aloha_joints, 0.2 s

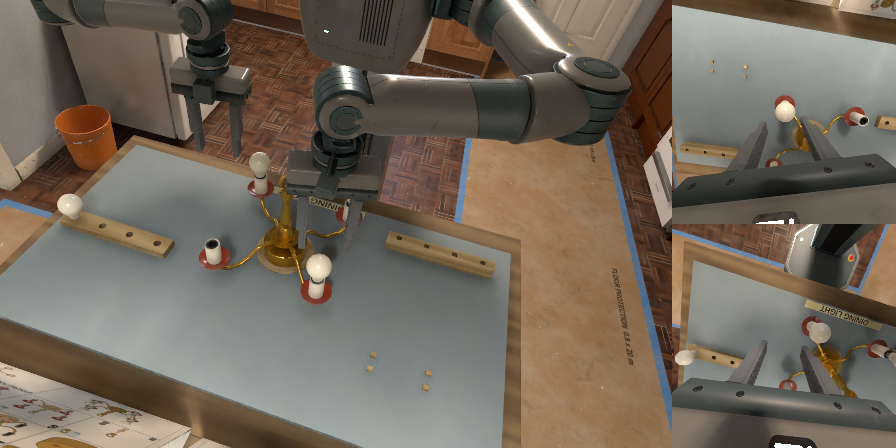R joints 83 41 -77 126 -90 99 76, 482 -165 186, 0 0 -100, -15 99 0, 62. L joints 94 27 -91 94 -87 90 -96, 636 105 191, 1 0 -100, 30 -95 0, 62. Torso joints 788. Base. Camera 1111 212 757, -67 -13 -73, -30 95 10
[1.634, 0.465, -1.587, 1.636, -1.525, 1.576, -1.669, 0.48, 1.455, 0.707, -1.352, 2.203, -1.562, 1.736, 1.331, 0.48, 0.788, 0.000, 0.000, 0.000]

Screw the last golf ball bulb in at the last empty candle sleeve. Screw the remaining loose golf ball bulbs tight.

[1.648, 0.480, -1.587, 1.692, -1.510, 1.582, -1.297, 0.48, 1.445, 0.834, -1.358, 2.098, -1.590, 1.721, 0.770, 0.48, 0.789, 0.000, 0.000, 0.000]
